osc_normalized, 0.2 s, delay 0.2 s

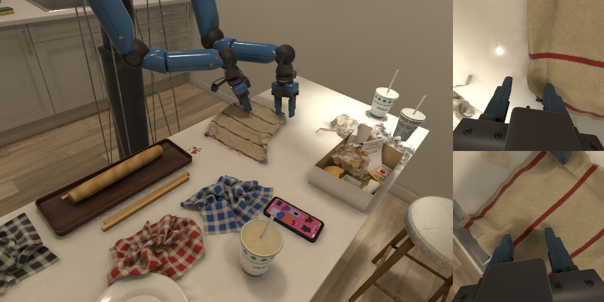R 425 220 959, 22 39 -89, 87 -49 0, 51. L 571 292 965, 26 0 -97, -97 0 -26, 50. Base. Camera 1043 -650 1560, -49 61 -63, 73 67 9

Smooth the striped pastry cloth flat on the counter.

[0.002, 0.039, -0.031, 0.018, -0.008, 0.080, 0.08, -0.008, 0.000, -0.022, 0.000, 0.000, 0.000, -0.07, 0.000, 0.000, 0.000]
